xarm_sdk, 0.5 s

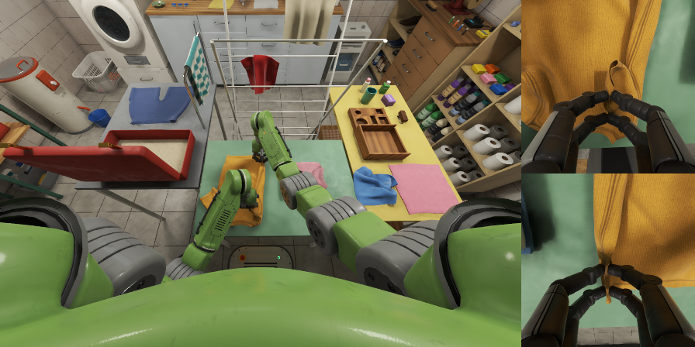R 585 -6 854, 0 0 -100, 0 100 0, 0, tips 18 -10 144, 18 6 143, -18 7 144, -18 -9 144. L 339 56 871, 7 -6 -100, -1 -100 6, 0, tips 19 9 144, 18 -6 143, -18 -6 143, -18 4 143. Base. Head 0 62. Camera 97 1 1605, 47 0 -88, 0 -100 0
right.set_servo_cartesian([584.7, -5.8, 853.6, 179.9, 0.0, 179.8])
right.set_gripper_position(0)
right.move_thumb(18.5, -9.8, 144.3)
right.move_index(18.4, 5.8, 143.3)
right.move_middle(-18.4, 6.6, 143.8)
right.move_ring(-18.4, -8.8, 144.0)
left.set_servo_cartesian([339.1, 56.0, 870.7, 176.6, -3.8, -0.3])
left.set_gripper_position(0)
left.move_thumb(18.8, 8.7, 144.5)
left.move_index(18.4, -6.2, 142.9)
left.move_middle(-18.4, -5.6, 142.6)
left.move_ring(-18.4, 4.1, 142.7)
base.move(0.0, 0.0, 0.0)
head.move(0.1, 62.0)

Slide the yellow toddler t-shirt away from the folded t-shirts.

right.set_servo_cartesian([584.9, 13.1, 849.0, 179.8, 0.0, 179.8])
right.move_thumb(18.5, 10.3, 133.2)
right.move_index(18.4, -22.1, 126.3)
right.move_middle(-18.4, -21.5, 126.4)
right.move_ring(-18.4, 21.2, 125.9)
left.set_servo_cartesian([338.6, 65.6, 857.9, 179.2, -0.9, -0.4])
left.move_thumb(18.8, -12.2, 132.5)
left.move_index(18.4, 20.6, 126.8)
left.move_middle(-18.4, 20.5, 126.5)
left.move_ring(-18.4, -21.7, 126.6)
base.move(0.1, 0.0, 0.0)
